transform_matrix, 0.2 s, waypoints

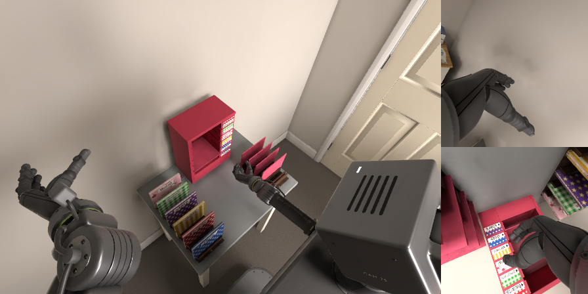R 505 -266 168, 79 -62 1, 51 64 -58, 31, tips 12 18 104, 20 61 105, 5 61 105, -8 34 56, -18 33 50. L 490 273 732, 86 -50 -12, -47 -86 21, 81, tips 13 10 103, 18 -89 104, 3 -89 105, -11 -90 102, -24 -88 86. Base. Camera 153 225 1076, 43 -42 -80, -66 -75 4
right matrix: -0.352 0.508 0.786 0.505 -0.459 0.638 -0.618 -0.266 -0.816 -0.579 0.009 0.168; gripper: 0.031; thumb: 0.012 0.018 0.104; index: 0.020 0.061 0.105; middle: 0.005 0.061 0.105; ring: -0.008 0.034 0.056; little: -0.018 0.033 0.050
left matrix: 0.209 -0.472 0.857 0.490 0.122 -0.856 -0.502 0.273 0.970 0.210 -0.121 0.732; gripper: 0.081; thumb: 0.013 0.010 0.103; index: 0.018 -0.089 0.104; middle: 0.003 -0.089 0.105; ring: -0.011 -0.090 0.102; little: -0.024 -0.088 0.086
base: 0.000 0.000 0.000

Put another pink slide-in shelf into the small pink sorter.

right matrix: -0.410 0.786 0.464 0.467 0.151 0.560 -0.815 -0.314 -0.900 -0.263 -0.348 0.174; thumb: 0.012 0.017 0.104; middle: 0.005 0.060 0.105
left matrix: 0.208 -0.472 0.857 0.491 0.121 -0.857 -0.501 0.273 0.970 0.209 -0.121 0.731
